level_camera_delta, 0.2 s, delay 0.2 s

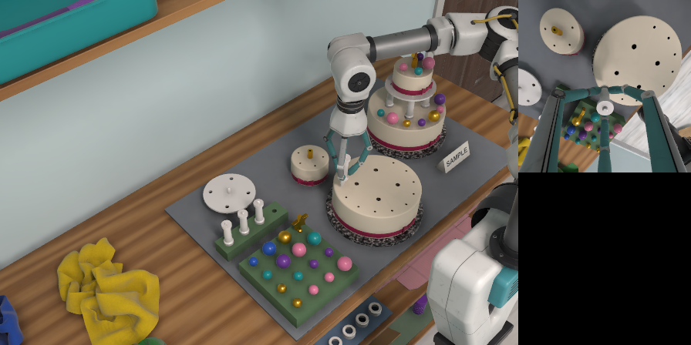R 162 991 978, -1 100 0, 67 0 -75, 14, tips 0 -14 199, 12 7 200, -11 6 199. Camera 1158, -3 71 70, 100 4 0

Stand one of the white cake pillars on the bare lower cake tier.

R612494508500500499486t500505498i493495497m507496497
